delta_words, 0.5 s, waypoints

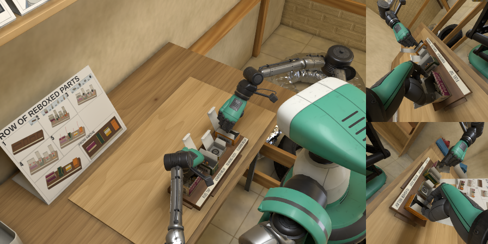R 178 1066 959, -14 99 9, -56 0 -83, 0, tips 15 35 124, 16 57 125, 6 44 74, -9 40 66, -21 39 59. L 31 1051 742, -14 99 9, -56 -1 -83, 32, tips 15 -14 125, 15 -79 125, 6 -44 71, -10 -40 63, -21 -39 56. Base. Camera 2009, 0 73 68, 100 0 0

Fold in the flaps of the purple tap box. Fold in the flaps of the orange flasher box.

R down 4 close 1t500504499i500497499m500500496r499500496l501500497 L down 4 close 1t500499500i500503500m500500501r500500501l500500501 B500500500
